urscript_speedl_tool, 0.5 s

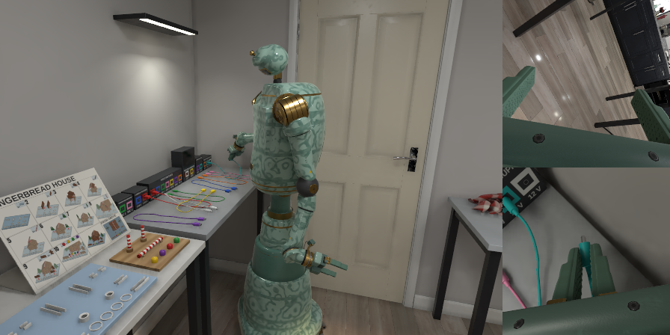R -137 498 2096, -42 77 49, 76 0 65, 11. L 367 746 1137, 94 32 -14, 14 -72 -68, 110. Base. Camera 1437, 0 26 97, 100 -1 0

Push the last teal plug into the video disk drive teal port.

speedl(in_tool([0.011, -0.237, -0.019, 0.51, -0.02, -0.59]), a=5) # right
rq_move(255) # right
speedl(in_tool([0.000, 0.000, 0.000, 0.00, 0.00, 0.00]), a=5) # left
rq_move(0) # left
set_base([0.000, 0.000, 0.000])
